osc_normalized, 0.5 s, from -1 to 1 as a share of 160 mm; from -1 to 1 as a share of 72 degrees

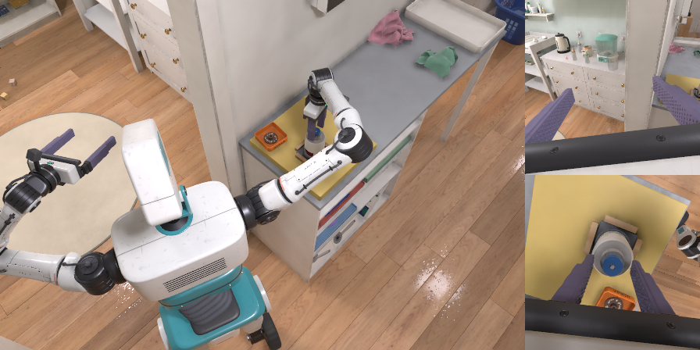R 327 -576 177, 0 0 -100, -54 84 0, 60. L 373 133 477, 70 -66 -29, -66 -75 9, 128. Base. Camera -515 -32 1413, 51 -20 -84, -41 -91 -4

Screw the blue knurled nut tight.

[-0.014, 0.016, 0.275, -0.042, -0.030, 0.086, 0.06, 0.000, 0.000, 0.000, 0.000, 0.000, 0.000, -1.00, 0.000, 0.000, 0.000]
